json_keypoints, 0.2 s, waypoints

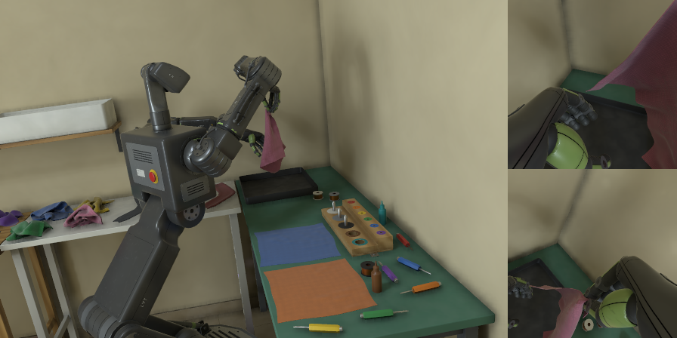R 549 25 388, 6 12 -99, 97 -25 3, 0, tips 16 47 123, 22 54 127, 3 45 125, -13 47 122, -28 49 109. L 581 120 183, -2 -57 -82, -100 2 1, 50, tips 15 -14 124, 21 -79 125, 4 -80 125, -13 -80 121, -28 -82 110. Base. Camera -694 -1220 663, 64 71 -29, 71 -69 -12
{"right": {"points": [541.0, 9.9, 506.8, 538.9, 27.4, 387.6, 558.2, 22.4, 388.2], "thumb": [15.7, 46.7, 123.0], "index": [22.2, 53.6, 126.6], "middle": [2.9, 45.1, 124.8], "ring": [-12.5, 47.0, 122.0], "little": [-28.1, 49.1, 109.3]}, "left": {"points": [582.9, 188.4, 281.8, 545.8, 120.1, 183.8, 616.1, 119.0, 183.2], "thumb": [15.1, -14.1, 124.4], "index": [20.9, -79.1, 125.2], "middle": [4.1, -79.8, 125.5], "ring": [-12.6, -79.7, 121.3], "little": [-28.1, -82.0, 109.7]}, "base": [0.0, 0.0, 0.000]}

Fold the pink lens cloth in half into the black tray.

{"right": {"points": [541.0, 10.1, 506.8, 538.5, 27.4, 387.7, 558.4, 22.4, 388.3], "thumb": [20.9, 82.2, 100.3], "index": [18.1, 25.9, 112.8], "middle": [5.7, 35.3, 118.9], "ring": [-12.5, 47.5, 122.0], "little": [-28.0, 49.0, 109.3]}, "left": {"points": [583.8, 190.4, 281.8, 547.1, 121.8, 184.0, 617.1, 120.6, 183.5], "thumb": [15.0, -14.4, 124.4], "index": [21.0, -79.6, 125.4], "middle": [4.1, -79.7, 125.5], "ring": [-12.6, -79.8, 121.3], "little": [-27.9, -81.1, 109.5]}}
